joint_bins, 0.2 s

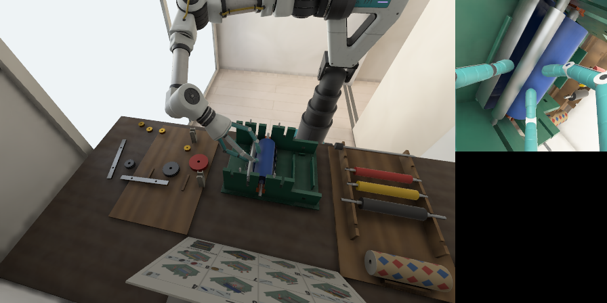R joints 96 75 -121 86 -36 63 76, 503 -295 75, 1 71 -71, 1 71 71, 38, tips 0 -32 201, 18 13 200, -20 11 199. Torso joints 309. Base. Camera 947 -266 644, -61 -17 -77, -22 97 -4

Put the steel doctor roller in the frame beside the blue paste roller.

142 132 123 131 126 135 134 53 128 130 127 128 128 128 128 128 128 130 128 128 128
